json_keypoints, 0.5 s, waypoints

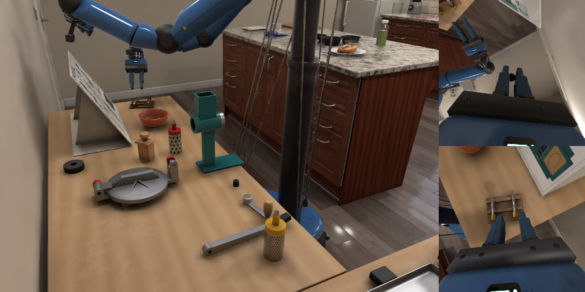R 609 -25 78, -11 55 -83, 98 21 1, 32. L 720 137 345, 26 -83 -50, 88 -1 47, 16. Base. Camera 60 1440 532, 10 -89 -45, -99 -11 -1
{"right": {"points": [622.1, -91.3, 177.5, 583.4, -30.9, 77.9, 634.0, -20.0, 78.3]}, "left": {"points": [689.6, 236.2, 405.3, 736.2, 136.8, 353.6, 704.7, 137.2, 336.9]}, "base": [0.0, 0.0, 0.000]}

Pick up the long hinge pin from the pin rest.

{"right": {"points": [620.3, -86.8, 175.3, 583.4, -23.5, 76.8, 634.4, -14.7, 77.0]}, "left": {"points": [689.5, 236.0, 405.4, 729.2, 136.7, 350.0, 711.5, 136.9, 340.6]}, "base": [0.1, -0.2, 0.000]}
